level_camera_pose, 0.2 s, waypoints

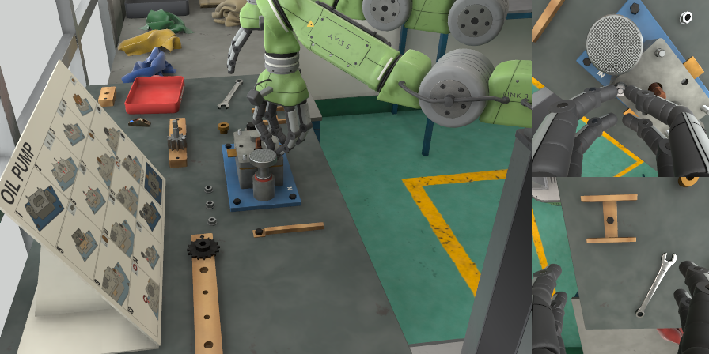R -19 495 1274, 0 100 0, -99 0 -13, 126, tips 18 -74 147, 18 74 146, -18 74 147, -18 -75 147. L 22 515 919, 0 100 0, -79 0 62, 6, tips 19 11 146, 18 -11 146, -18 -11 146, -18 11 146. Base. Camera 606, -1 54 84, 100 2 0
R495624568500600500401500487126t500500500i500500500m500500500r500500500 L506629480500600500421500562006t500500500i500500500m500500500r500500500 B500500500

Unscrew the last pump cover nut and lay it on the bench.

Rt500500499m500501500 L507629478500600500456500590000t500496500i500504500m500503501r500497501
